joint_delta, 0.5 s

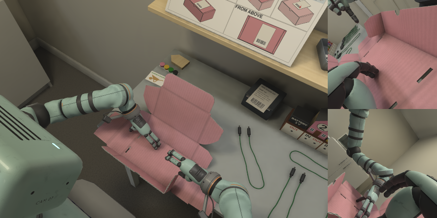R joints 17 51 -23 123 122 -53 -44, 364 -90 921, 9 63 -77, 9 77 64, 54, tips 13 6 105, 18 73 105, 3 73 105. L joints 36 35 -34 103 99 -91 -16, 419 86 807, -2 -2 -100, 0 100 -2, 81, tips 13 21 97, 18 -100 97, 3 -101 99. Torso joints 233. Base. Camera 118 -226 1653, 45 32 -83, 59 -81 0

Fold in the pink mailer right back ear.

R581437555152802187258501t500500500i500500500m500500500 L504498490495493493508500t500500501i500499500m502504501 B500500500
